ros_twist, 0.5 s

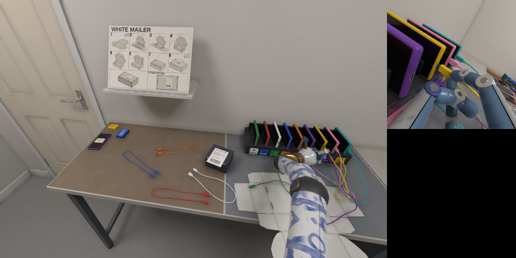R 762 -380 107, 42 -91 3, -91 -42 -5, 11, tips 0 27 99, 7 3 144, -5 4 144. Base. Camera 26 166 721, 79 13 -60, 17 -99 0

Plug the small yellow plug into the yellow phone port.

twist: {linear: {x: 0.011, y: 0.003, z: 0.002}, angular: {x: 0.00, y: 0.00, z: 0.00}}
gripper: {position: 0.011}
thumb: {thumb_x: 0.000, thumb_y: 0.000, thumb_z: 0.000}
index: {index_x: 0.000, index_y: 0.000, index_z: 0.000}
middle: {middle_x: 0.000, middle_y: 0.000, middle_z: 0.000}
cmd_vel: {linear: {x: 0.000, y: 0.000}, angular: {z: -0.002}}
